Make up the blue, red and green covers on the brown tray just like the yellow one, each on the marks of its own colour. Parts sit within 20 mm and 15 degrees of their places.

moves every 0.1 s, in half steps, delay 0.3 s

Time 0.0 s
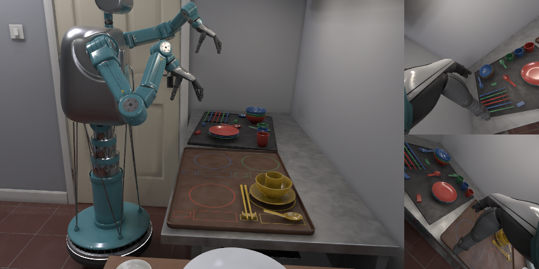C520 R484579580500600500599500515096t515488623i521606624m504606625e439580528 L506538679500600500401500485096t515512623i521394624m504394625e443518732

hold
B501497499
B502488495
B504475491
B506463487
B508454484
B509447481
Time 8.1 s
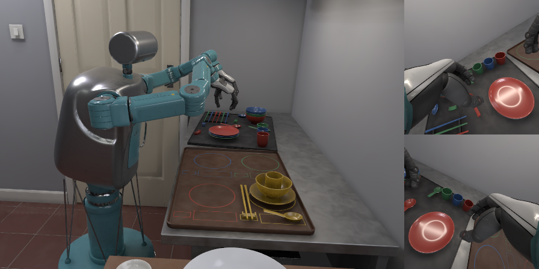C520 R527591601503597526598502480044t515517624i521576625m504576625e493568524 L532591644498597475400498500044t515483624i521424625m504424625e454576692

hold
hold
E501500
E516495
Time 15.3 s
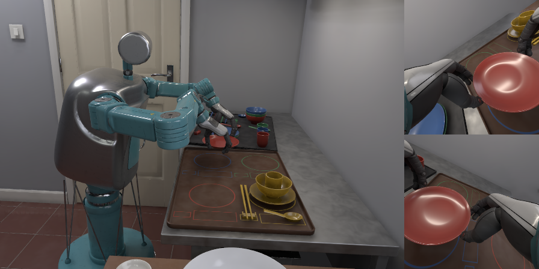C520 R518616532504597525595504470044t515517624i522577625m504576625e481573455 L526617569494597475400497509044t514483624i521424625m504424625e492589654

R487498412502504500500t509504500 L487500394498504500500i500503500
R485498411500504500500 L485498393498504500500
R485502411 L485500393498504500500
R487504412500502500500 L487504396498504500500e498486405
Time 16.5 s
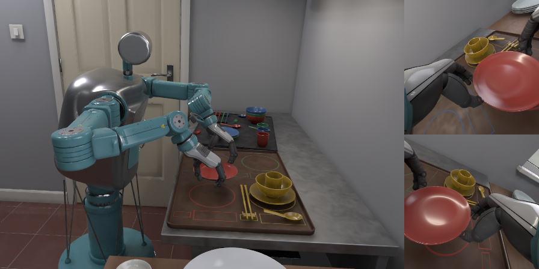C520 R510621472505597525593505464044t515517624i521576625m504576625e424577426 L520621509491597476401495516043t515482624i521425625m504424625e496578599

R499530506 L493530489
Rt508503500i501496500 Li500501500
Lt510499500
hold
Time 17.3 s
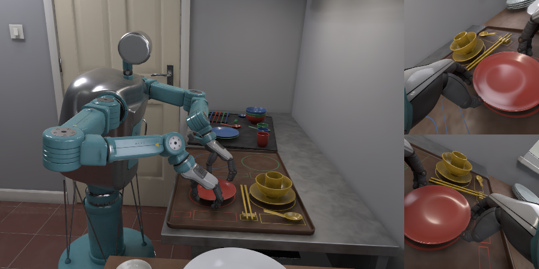C520 R508633465505597524593505462044t516518625i521577625m504576625e420577426 L520633502492596475402496518043t516482624i521425625m504424625e493585592

R497494492t503500500 L503494510t504501500
R499470496t500499500i500499500 L501470510t501501501
R501446506t495501500i500499499m500498500 L502446514t495499501i500502500m500502500
R505440539500498498500t494501500i499501500 L505440543500498500500t492496500i500503500m500501500
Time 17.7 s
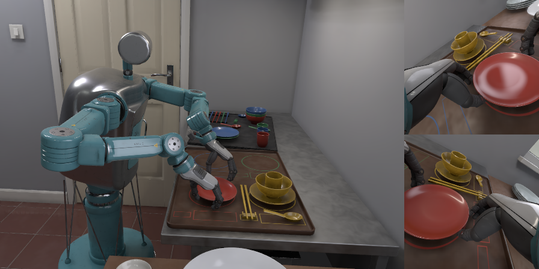C520 R508633464505597524593505463045t522517625i522576626m504578625e419577426 L520633503491596475402496518047t524484624i521422625m504422625e493585593

R511448574t494500500 L507448573500496500500t493491499i500506500m500502500e523464572
R514464595500496500500 L510464596t496486498i499508499m500504500e524466592
R515478603500496500500 L509478604500496500500t498501500i500499500m500501500e519480601
R515488605500496500500 L508488608m500499500e511494600
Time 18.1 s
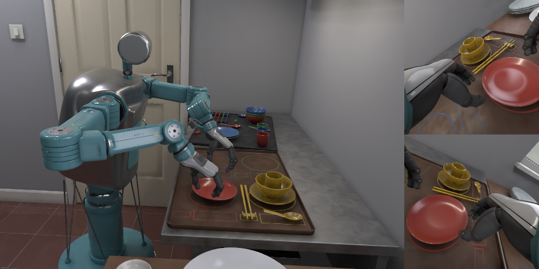C520 R509623469506597525593504463043t518518625i521575625m504576625e419577426 L520623509492596474402496517044t518483625i521424625m504423625e495581598

R514492607500496500500 L508492608502496500500e503498603
R515496607500496498500 L508496608e497500602
R515498607500496498500e611492547 L509498606500498502500t500502500e489502601
R516500607502496500500e609490558 L509500606500496502500e481502602
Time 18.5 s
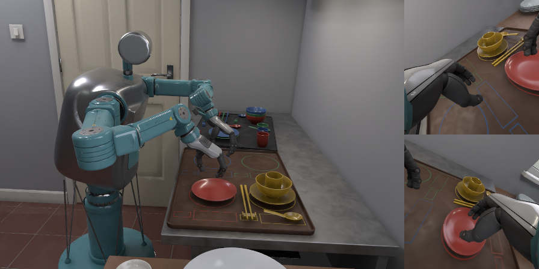C520 R512618490505597525594504466044t515517625i521576626m504576625e438577428 L522618531493596474401497514041t515480624i521425625m504424625e499577619

R516498607502496500500e604492568 L506500608e473500599
R515500607500496498500e599496577 L509500606502496500500
R514500607500496498500e590496582 L511500606
R515500607500496500500e581498589 L509500606500496500500
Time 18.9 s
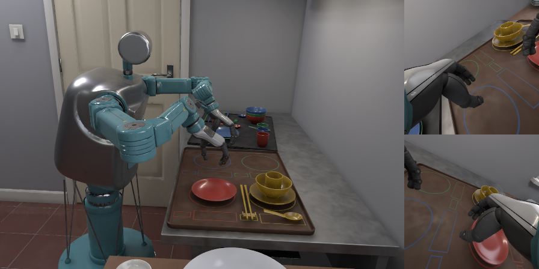C520 R515618513505597525595504469044t515517625i521576626m504576625e462575438 L524618554494596473401497512044t515482624i521424625m504423625e497577641

R515500607500496500500e572498596 L509500606
R515500607502496498500e560498596 L509500606500496500500
R515502607502496498500e552498599 L509500606
R515502607500496498500e544498600 L509500606502496500500
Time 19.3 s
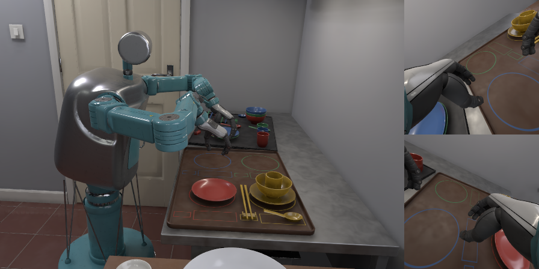C520 R518617536504597525596503471044t515517625i521576626m504576625e482574456 L526618577495596473400497509044t515483624i521424625m504423625e489578661

R515500605500496498500e533498601 L509500606502496500500
R515500605500494498500e525498600 L509500606500496500500
R513502604e518500599 L509502606500496500500
R515504607502496500500e511502602 L508504608500496500500
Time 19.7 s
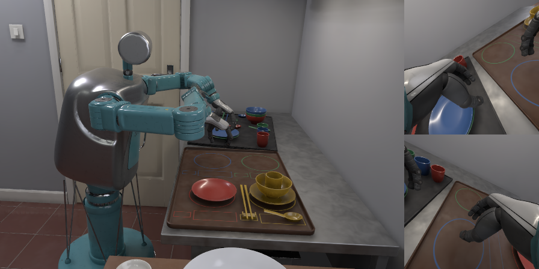C520 R521618559505597526596502474044t515517625i521576626m504576625e493574477 L528618599495596473400497507044t515483624i521424625m504423625e475578678

R515504607502496500500e503502599 L509504606500496500500
R515508603500496500500e496506596 L509510604500496500500
R514512595500496498500e490508590 L508514596500496500500
R510520578502496498500e489512571 L506520579500496500500
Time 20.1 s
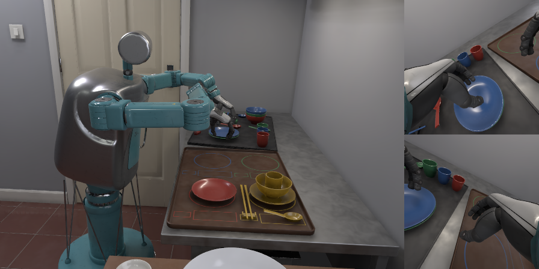C520 R524618582503597526597503477044t515517625i521576626m504576625e497574499 L529618622496596473400497504044t515483624i521424625m504423625e459578689

R509526556 L505524557
R506518529 L502518531502498500500
hold
hold
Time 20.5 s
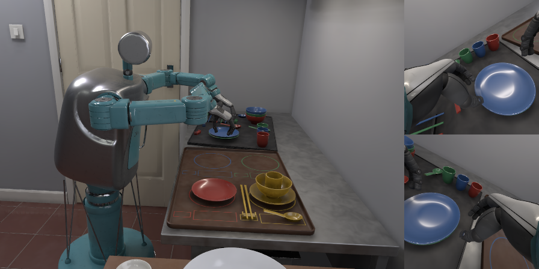C520 R527622600503597526598503479044t515517625i521576626m504576625e496575518 L531622641497596473400497501044t515483624i521424625m504423625e447578694

R500500498500498500500
hold
hold
R501516496 L504516502
